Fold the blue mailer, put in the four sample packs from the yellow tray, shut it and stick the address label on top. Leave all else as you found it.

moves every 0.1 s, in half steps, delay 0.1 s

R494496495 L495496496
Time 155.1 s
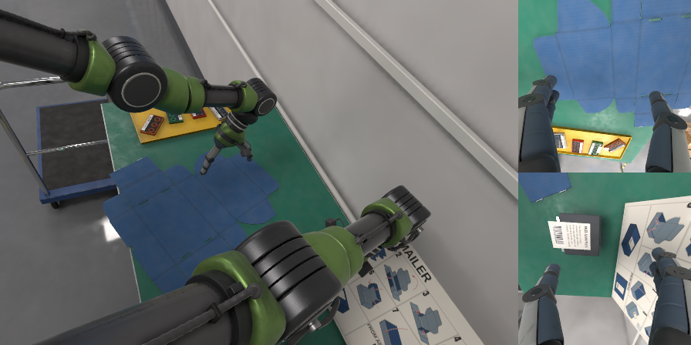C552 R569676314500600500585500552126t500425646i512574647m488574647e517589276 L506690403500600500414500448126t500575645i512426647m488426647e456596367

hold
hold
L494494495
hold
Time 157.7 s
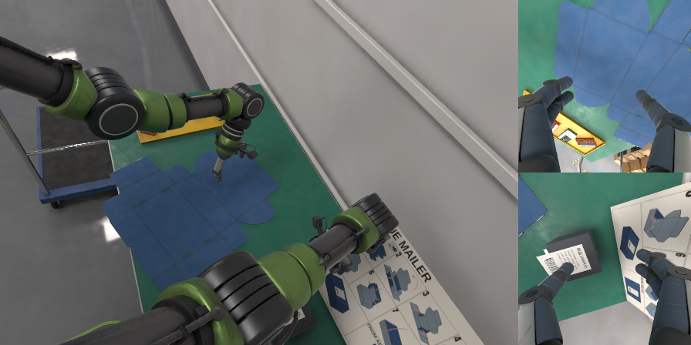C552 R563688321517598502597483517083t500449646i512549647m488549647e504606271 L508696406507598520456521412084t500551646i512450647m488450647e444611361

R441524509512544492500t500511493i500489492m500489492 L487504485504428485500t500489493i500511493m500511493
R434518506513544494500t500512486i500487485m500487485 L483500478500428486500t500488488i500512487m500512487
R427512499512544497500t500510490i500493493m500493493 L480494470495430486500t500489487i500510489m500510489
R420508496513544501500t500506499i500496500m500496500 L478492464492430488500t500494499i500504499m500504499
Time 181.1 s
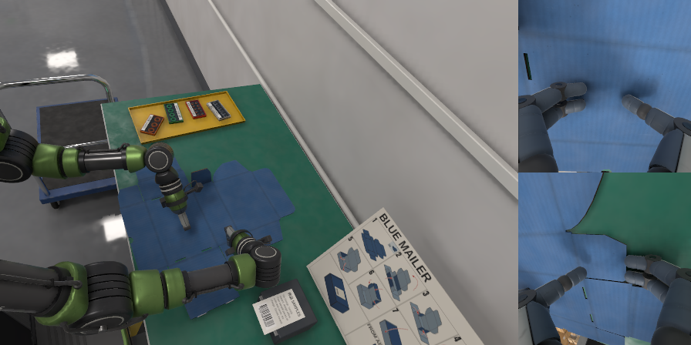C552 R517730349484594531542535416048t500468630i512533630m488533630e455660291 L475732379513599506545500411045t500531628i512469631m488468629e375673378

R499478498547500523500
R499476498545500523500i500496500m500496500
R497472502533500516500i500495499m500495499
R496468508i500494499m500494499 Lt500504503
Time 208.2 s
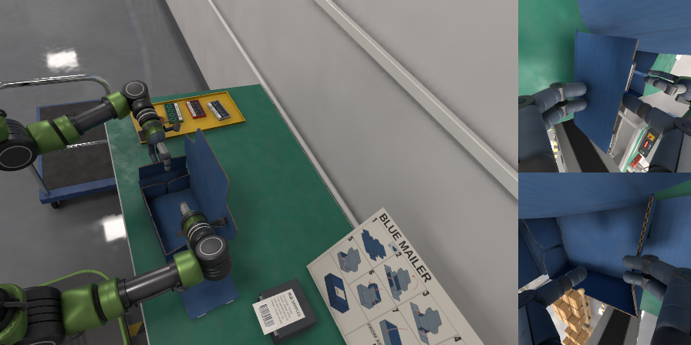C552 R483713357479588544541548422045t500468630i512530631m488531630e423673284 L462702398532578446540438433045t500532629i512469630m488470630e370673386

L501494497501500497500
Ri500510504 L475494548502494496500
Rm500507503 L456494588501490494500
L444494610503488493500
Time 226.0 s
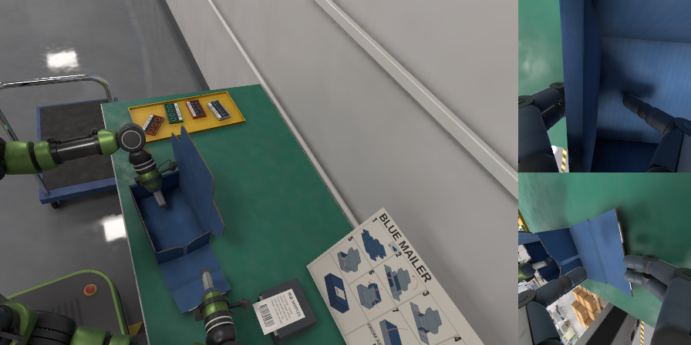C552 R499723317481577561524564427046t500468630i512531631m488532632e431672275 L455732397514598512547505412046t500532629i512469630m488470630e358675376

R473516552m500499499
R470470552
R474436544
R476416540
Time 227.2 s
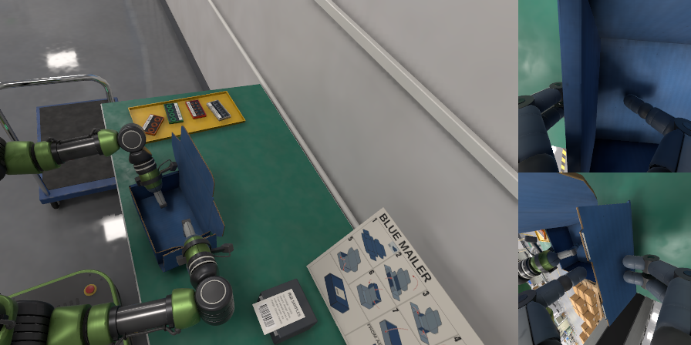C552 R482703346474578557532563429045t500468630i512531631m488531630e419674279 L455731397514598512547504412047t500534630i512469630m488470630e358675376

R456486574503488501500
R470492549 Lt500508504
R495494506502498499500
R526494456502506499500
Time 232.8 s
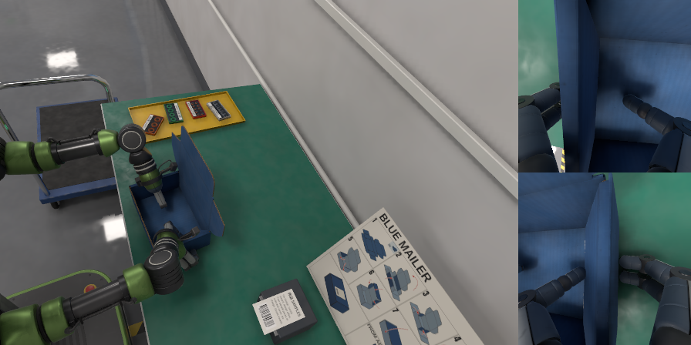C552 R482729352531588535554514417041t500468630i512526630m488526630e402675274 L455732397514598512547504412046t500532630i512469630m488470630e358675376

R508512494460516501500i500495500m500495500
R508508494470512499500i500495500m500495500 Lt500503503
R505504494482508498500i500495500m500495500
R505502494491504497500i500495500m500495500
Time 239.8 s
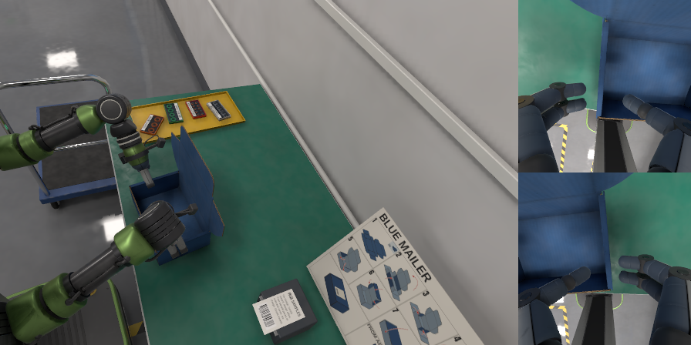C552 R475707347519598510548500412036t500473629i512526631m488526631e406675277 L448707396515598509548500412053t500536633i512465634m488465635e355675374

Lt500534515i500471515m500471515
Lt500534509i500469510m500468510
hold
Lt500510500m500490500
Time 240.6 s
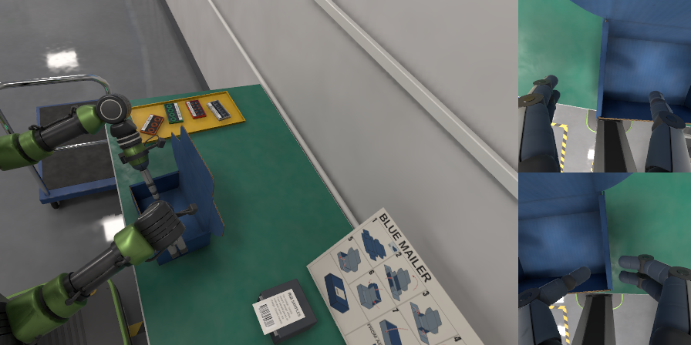C552 R475707346519598510548500412036t500473629i512526631m488526631e406675277 L448707396515598509548500412126t500574646i512428647m488428647e355675374

R506488441495500496500 L442494578511500478500m500511500
R508484420494502495500 L421492604518500469500t500489500i500511500m500511500
R508480412493502493500 L412490616521500467500t500489500i500511500m500511500
R512480410493502493500 L411490618521500467500t500489500i500511500m500511500
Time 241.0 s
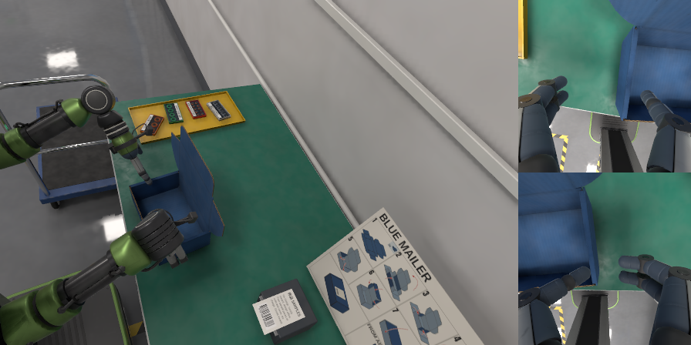C552 R477704334522597507547496412036t500473629i512526631m488526631e402675274 L437705413532593517548499412095t500557646i512445647m488444647e346674368

R512480410493502493500 L413492622521498467500t500489500i500511500m500511500
R514482411491502494500 L413494622521498467500t500489500i500511500m500511500
R512482410491502494500 L414494623522498465500t500489500i500511500m500511500
R512482410490502492500 L413492622522498465500t500500499i500501500m500500499
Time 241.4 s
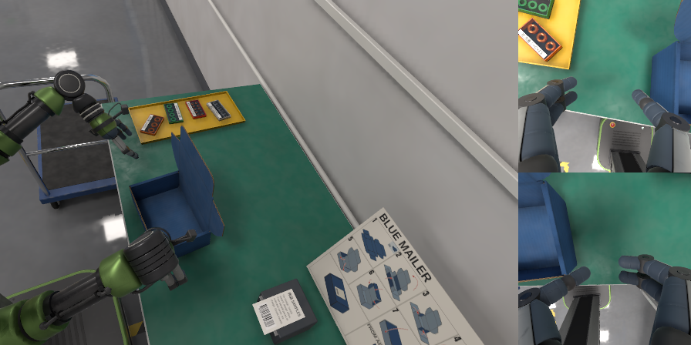C552 R479701319525597503546491412036t500473629i512526631m488526631e398675273 L424704433549583526548499412070t500544646i512458647m488457647e347673359

R509482417493502493500 L418492614521498467500t500496499i500504499m500503499
R506488441494502495500 L441494581t500496500i500503500m500504500
L466496542t500497500i500502500m500503500
L488498515t500494500i500505500m500506500
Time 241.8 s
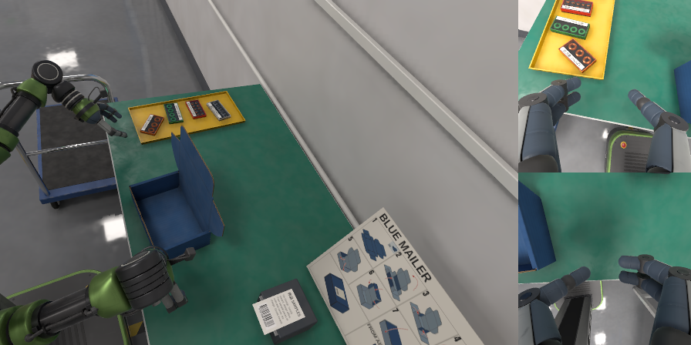C552 R480699311528596500545487412036t500473629i512526631m488526631e395675273 L415703445558575532549499413065t500542645i512460647m488459647e352674360

L496498505503500501500t500498500i500502500m500501500
Lt500495500i500504500m500504500
R499498498 Lt500501500i500499500m500500501
Lt500501500i500499500m500499500
Lm500499500
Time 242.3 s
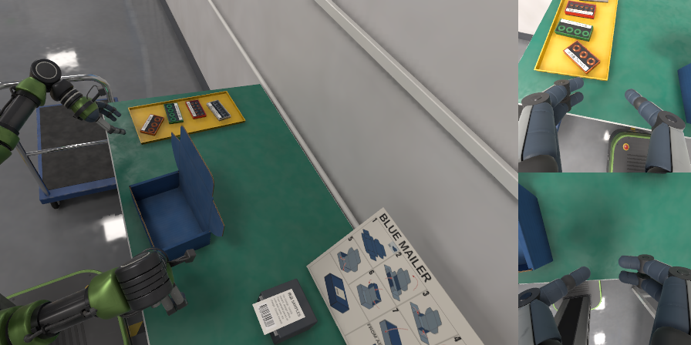C552 R480699310528596500545486412036t500473629i512526631m488526631e396675273 L415703446558574533549500413061t500540645i512462647m488461647e352674361

hold
R500498500
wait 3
B501500500
B510499500
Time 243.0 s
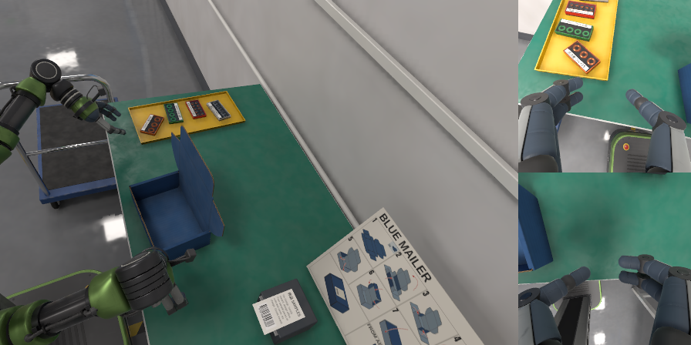C552 R481699310528596500545486412036t500473629i512526631m488526631e396675273 L415703446558574533549500413062t500540645i512461647m488461647e353674361

B524498500
B539497500
L511504502 B547496500
B548496500
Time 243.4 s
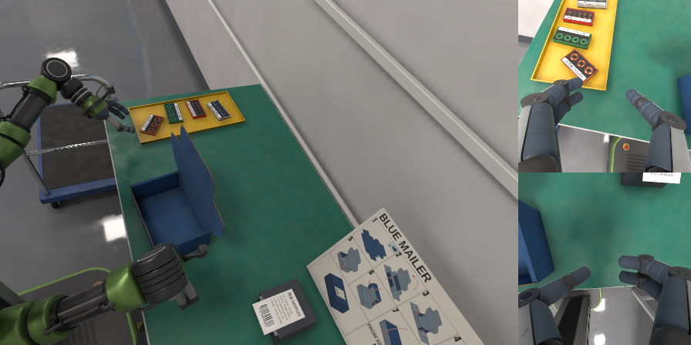C552 R496699316528596500545486412036t500473629i512526631m488526631e409675278 L430703452558574533549500413062t500540645i512461647m488461647e365674366

B541497500
B528498500
hold
L487494495501500497500
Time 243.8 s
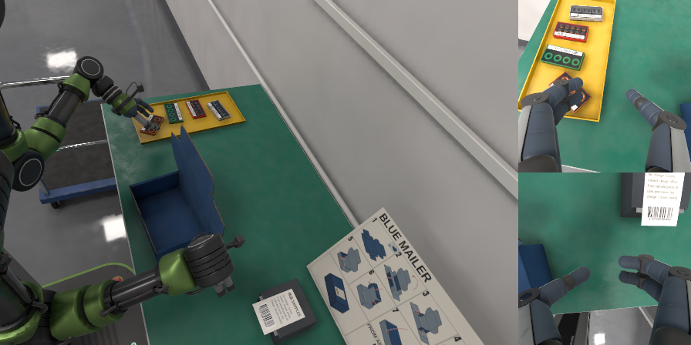C552 R506699320528596499545487412036t500473629i512526631m488526631e420674283 L440703456558575533549500413062t500540645i512461647m488461647e377674370

hold
hold
hold
hold
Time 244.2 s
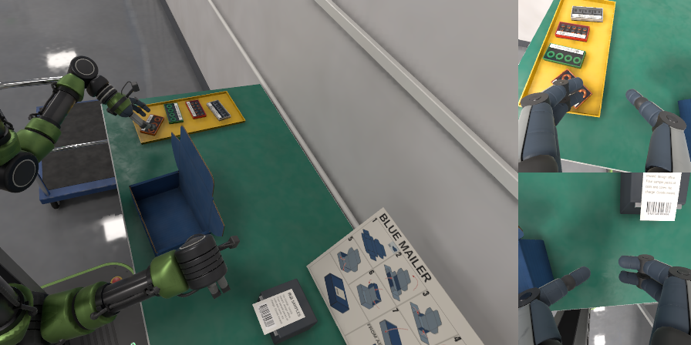C552 R504699320528596500545486412036t500473629i512526631m488526631e419675283 L438703455559574533549500413062t500540645i512461647m488461647e376674370

hold
hold
hold
hold
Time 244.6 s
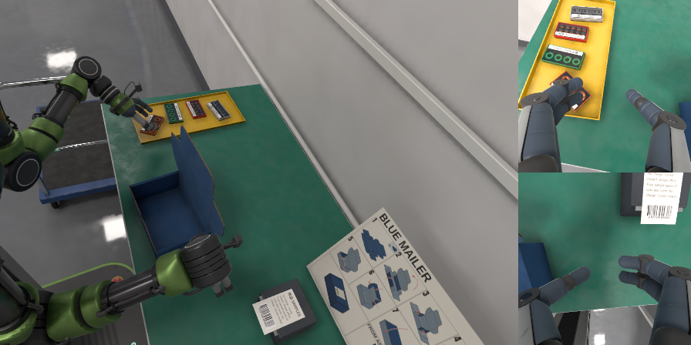C552 R504699320528596500545487412036t500473629i512526631m488526631e420675283 L439703455559574533549500413062t500540645i512461647m488461647e376674370

hold
hold
L498488475487488516500
L495474450474476530500
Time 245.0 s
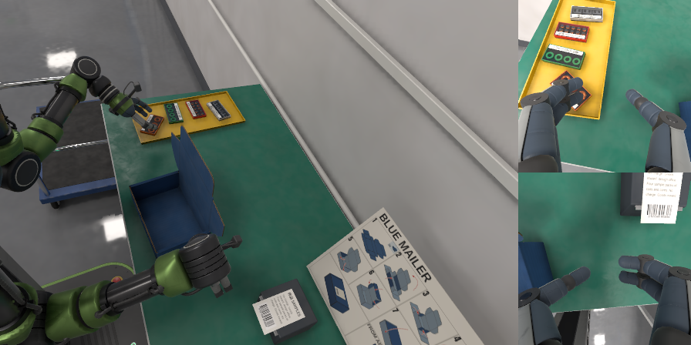C552 R505699320528596500545486412036t500473629i512526631m488526631e420675283 L439703454555577532551499414062t500540645i512461647m488461647e376674370

L493464430463468542500
L494462424459464547500
L496462426458462548500
L501464437459460547500
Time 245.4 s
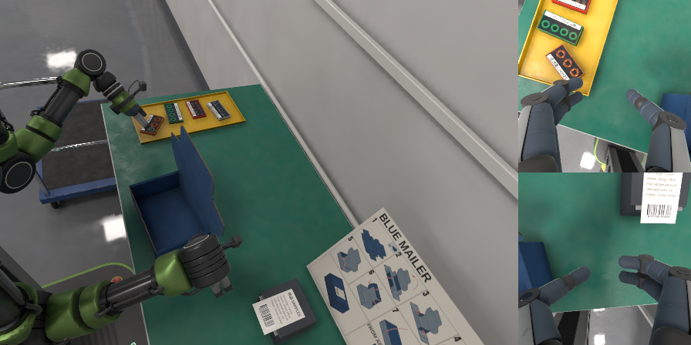C552 R504699320528596500545487412036t500473629i512526631m488526631e420675283 L437698443531592523566497424062t500540645i512461647m488461647e373674370

L514468474462456540500
L530474516468454534500
L552482569476452521500
L565490613488454511500
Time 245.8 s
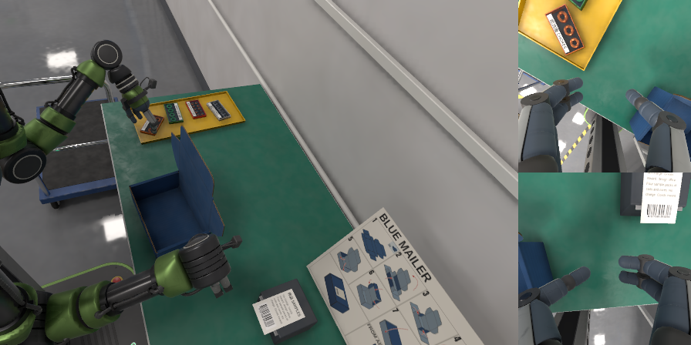C552 R504699320528596500545487412036t500473629i512526631m488526631e420675283 L442694445506599509584500446062t500540645i512461647m488461647e379675383

L567498641495454503500
L553510650500454500500
L500536625503452498500
L444568591503452498500
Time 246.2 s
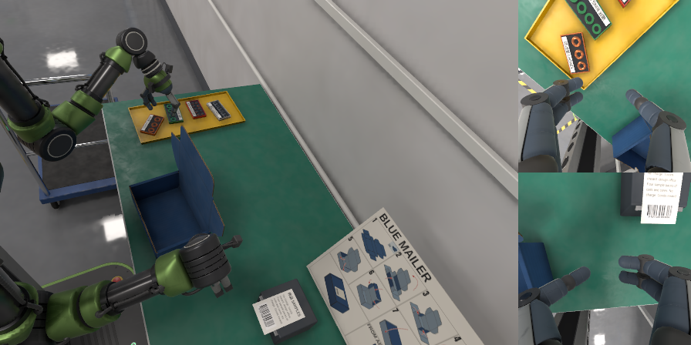C552 R505699320528596500545486412036t500473629i512526631m488526631e419675283 L450695465502600508594500467062t500540645i512461647m488461647e389673400

L406602557503454498500
L399618532504458499500
L426596516504470499500
L458558506
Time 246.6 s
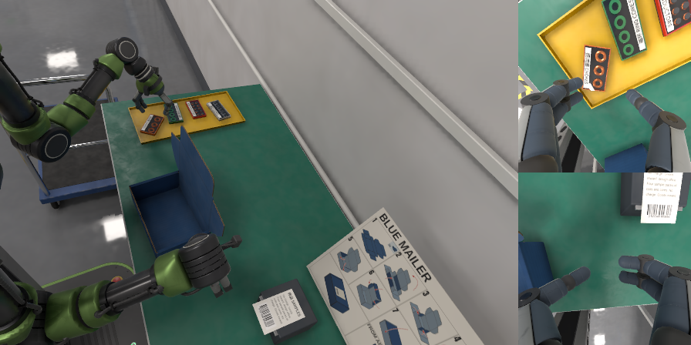C552 R504699320528596500545487412036t500473629i512526631m488526631e419675283 L435713473501600509600500491062t500540645i512461647m488461647e384675393

hold
hold
L496500498
hold
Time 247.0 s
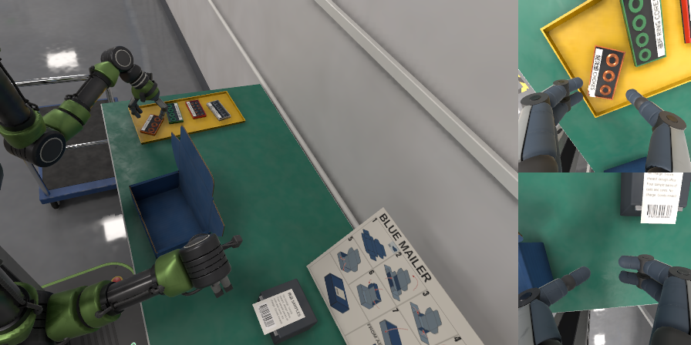C552 R505699320528596500545486412036t500473629i512526631m488526631e420675283 L434714474501599510600500492062t500540645i512461647m488461647e383675391

hold
hold
hold
L499526498491512501500t500502500i500498500m500498500
L500554500482524502500
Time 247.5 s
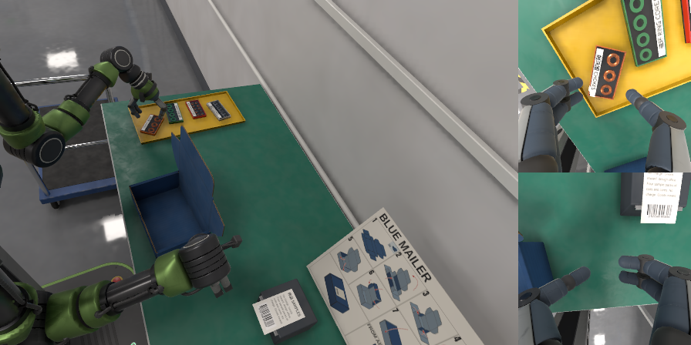C552 R504699320528596500545486412036t500473629i512526631m488526631e420675283 L434715473501600510600500491062t500540645i512461647m488461647e383675391

L500578500479524502500
L498580501
L499558498493506500500
L499532498
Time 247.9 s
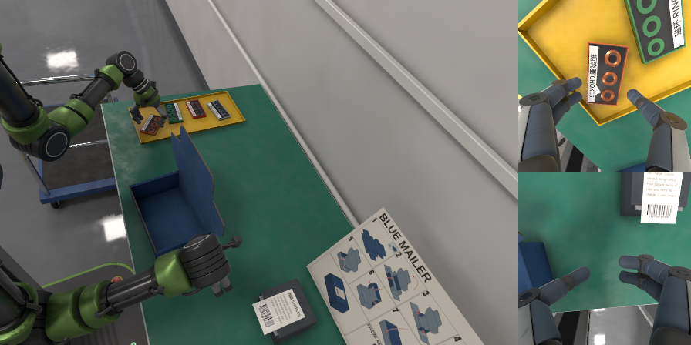C552 R505699320528596500545486412036t500473629i512526631m488526631e420675283 L434726474500600501598500481065t500542645i512460647m488459647e385674396

hold
hold
hold
hold
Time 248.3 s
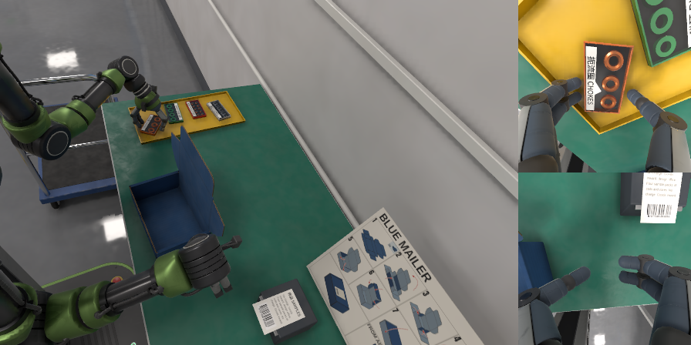C552 R504699320528596500545487412036t500473629i512526631m488526631e420675283 L434728474500600500598500481065t500541645i512459646m488459646e385674397

Lt500492500i500509500m500509500
L496504498t500488500i500512500m500512500
hold
Lt500497500i500502500m500502500
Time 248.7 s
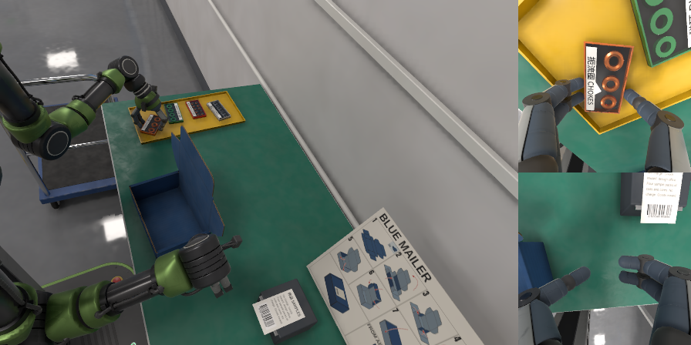C552 R504699320528596500545487412036t500473629i512526631m488526631e420675283 L434728474500600500598500481053t500535646i512466647m488466647e385674397

Lt500493498i500504499m500504499
Lt500488497i500508499m500507499
Lt500487497i500509499m500508499
Lt500487498i500511499m500511499
hold
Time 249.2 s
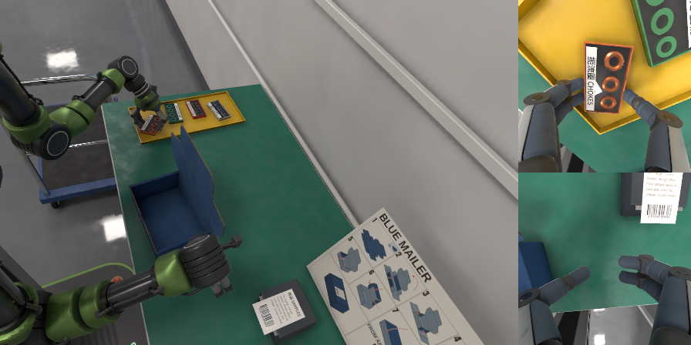C552 R505699320528596500545487412036t500473629i512526631m488526631e420675283 L434728474500600500598500481051t500534645i512466646m488466646e385674397

hold
L507452496502504499500t500487497
L519402492506508498500
L549364486512518497500
L573368472515528494500
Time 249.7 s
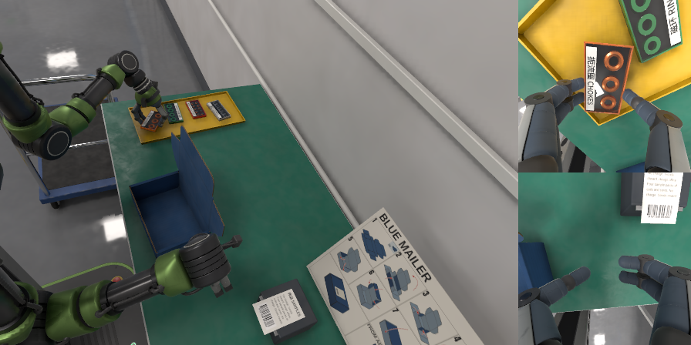C552 R505699320528596499545486412036t500473629i512526631m488526631e420675283 L438714473501600504597500475051t500533645i512465647m488465647e385674397

L586404444514538495500
L575444415508544497500
L531476385502544499500
L480492364499542498500
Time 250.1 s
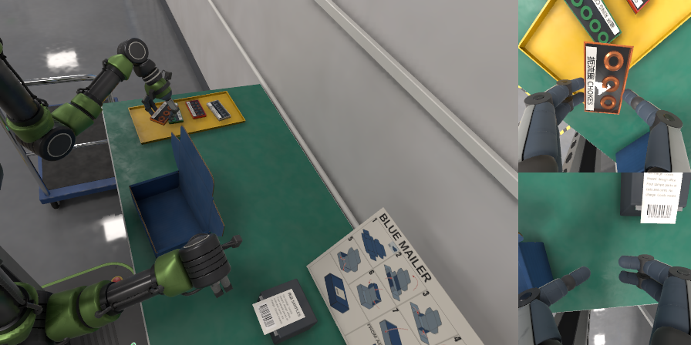C552 R505699320528596499545486412036t500473629i512526631m488526631e420675283 L449705462504600509590501456051t500533645i512465647m488465647e387674395

L442498351497540499500
L431498344497538499500
L444498340498538501500
L467498334498538501500
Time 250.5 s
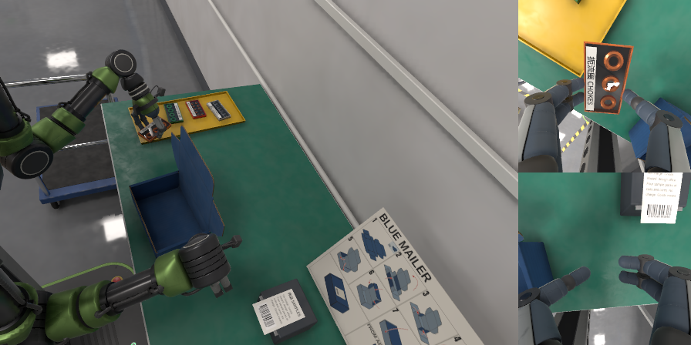C552 R504699320528596500545486412036t500473629i512526631m488526631e419675283 L440704438506600507578500438051t500533645i512465647m488465647e375675378

L495500332497538502500
L519500332497538502500
L539502336496534501500
L553502339497530499500
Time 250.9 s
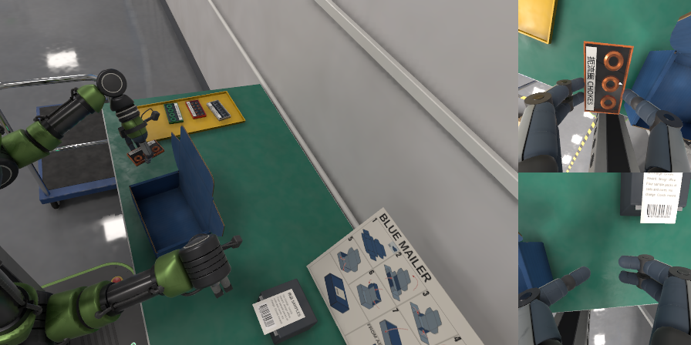C552 R505699320528596500545486412036t500473629i512526631m488526631e420675283 L441704411505600506563501423051t500533645i512465647m488465647e362672370

L569504345497524499500
L581506348497520499500
L590508352497518499500
L589506360497516499500t500488498i500512498m500511498
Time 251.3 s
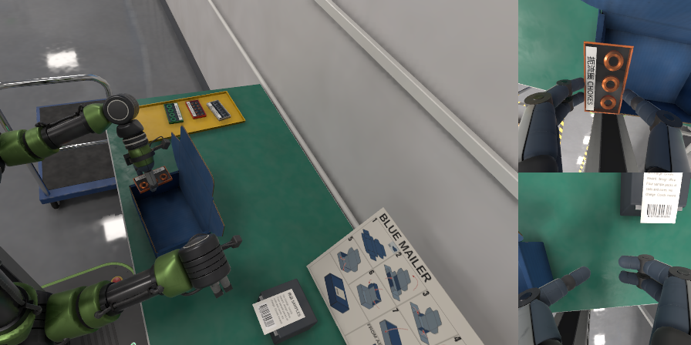C552 R504699320528596500545486412036t500473629i512526631m488526631e420675283 L455706384505600505552501415051t500533645i512465647m488465647e360673380

L566504397
L537500441496506498500
hold
hold
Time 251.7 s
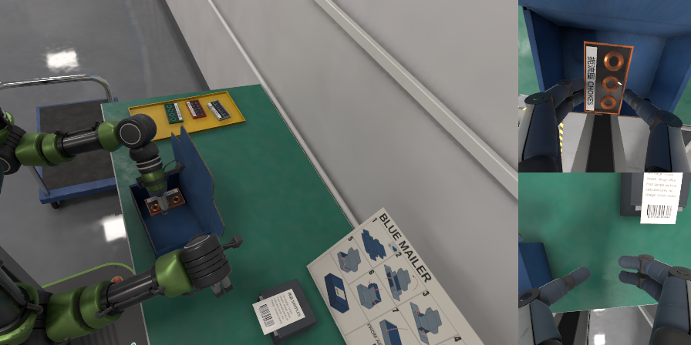C552 R505699320528596500545487412036t500473629i512526631m488526631e420675283 L462706374506600504549501413051t500534645i512466647m488466647e367674384

hold
hold
hold
hold
hold
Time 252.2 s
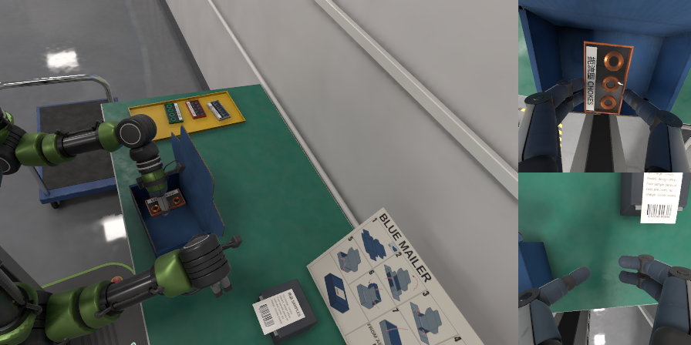C552 R505699320528596500545487412036t500473629i512526631m488526631e420675283 L462706374506600503549500413051t500534645i512466647m488466647e367674384

L498500501
hold
hold
L500498500
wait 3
L498526497
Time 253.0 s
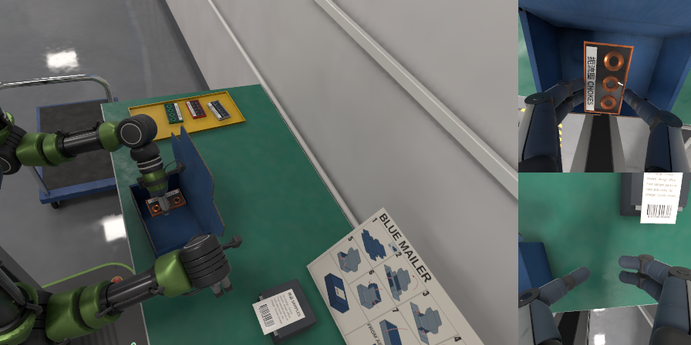C552 R505699320528596500545487412036t500473629i512526631m488526631e420675283 L462706374506600503549500413051t500534645i512466647m488466647e367674384

L498554494
L500578493499498503500
L500584493
L500586493498498504500
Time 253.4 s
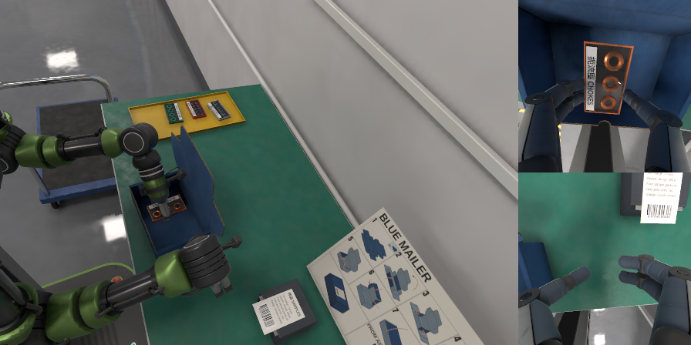C552 R505699320528596500545487412036t500473629i512526631m488526631e420675283 L462716373505600503549500413051t500534645i512466647m488466647e366674384

L498582494498500504500
L498564497
L499542498
hold
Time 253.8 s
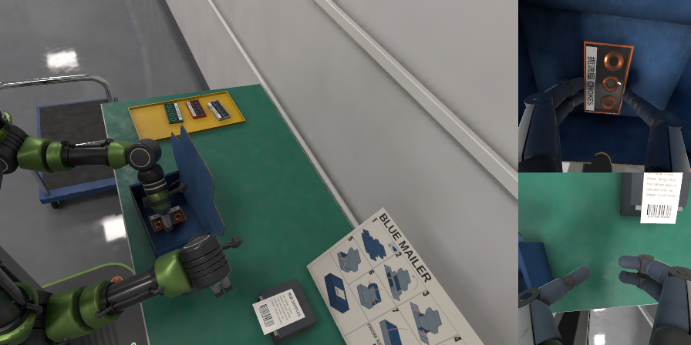C552 R505699320528596500545487412036t500473629i512526631m488526631e420675283 L462728372503600502549500413051t500534645i512466647m488466646e366674384

hold
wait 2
Lt500494499i500506499m500506499
L499500498t500501500i500501500m500501500
L499496498t500502500i500498500m500499500
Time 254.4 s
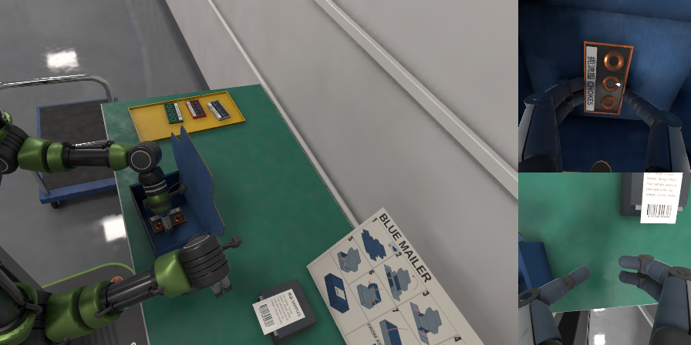C552 R504699320528596500545487412036t500473629i512526631m488526631e420675283 L462728372503600502549501413052t500535645i512465647m488465646e366674384

L497484499t500502500i500497500m500497500
L498438501501500497500t500503500i500496500m500496500
L495392506501498494500t500508500i500492500m500492500
L479370529503496493500t500515500i500486500m500485500
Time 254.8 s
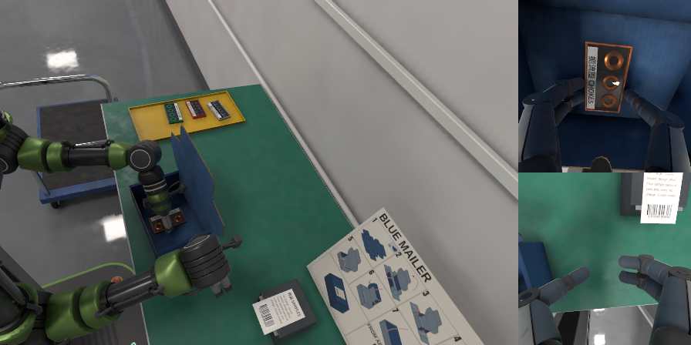C552 R505699320528596500545487412036t500473629i512526631m488526631e420675283 L462721372504600502550500413061t500539645i512461647m488461646e365674384

L457380558502490496500m500488500
L433418594503486498500t500509500m500492500
L418454618502482499500
L409480634503478501500
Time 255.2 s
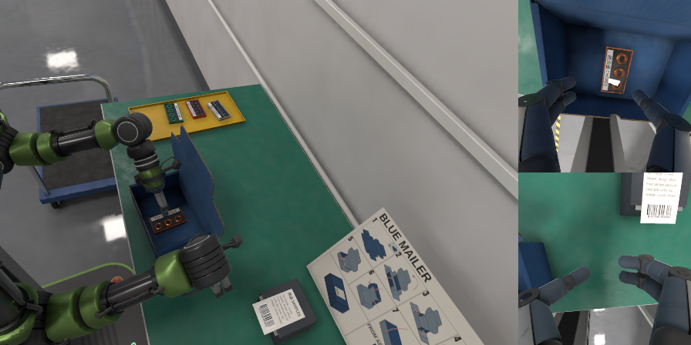C552 R505699320528596500545487412036t500473629i512526631m488526631e420675283 L454705385507600503555499416085t500552645i512450647m488450646e360673380

L410486641501474502500
L420478646501468502500
L434466649503460501500
L449456653503454501500
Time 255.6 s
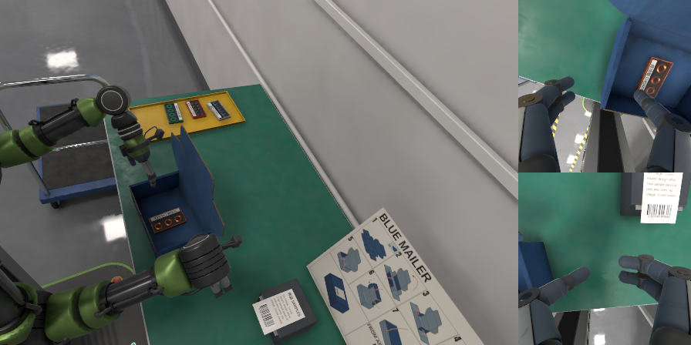C552 R504699320528596500545487412036t500473629i512526631m488526631e420675283 L443703405506600504566499425086t500552645i512449647m488449646e360672370

L458450656504448502500
L473454661503446501500
L486462664503444501500
L501476666503444501500
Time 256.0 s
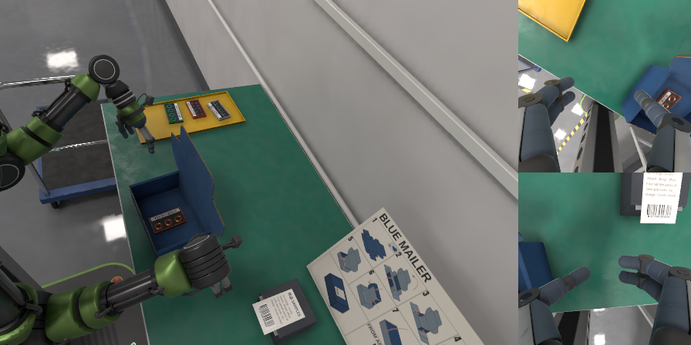C552 R505699320528596500545487412036t500473629i512526631m488526631e420675283 L437695430505600506584499446086t500552645i512449647m488449646e373674374

L514488667504444502500
L522494668504446502500
L528498670503446501500
L530500668503446501500
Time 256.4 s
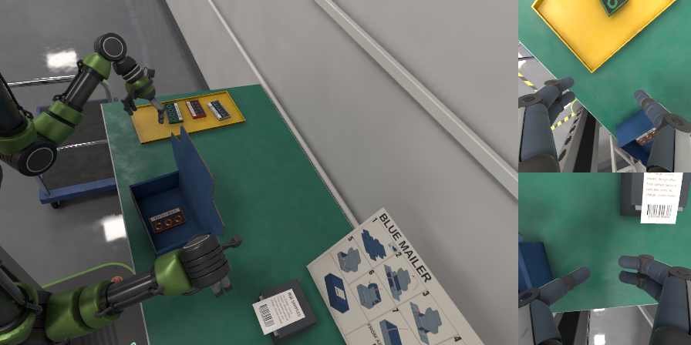C552 R505699320528596500545487412036t500473629i512526631m488526631e420675283 L439693456502600508596500473086t500552645i512449647m488449646e384675391

L532508665503444501500
L542532648503442501500
L552564627504442499500
L555602596504442499500
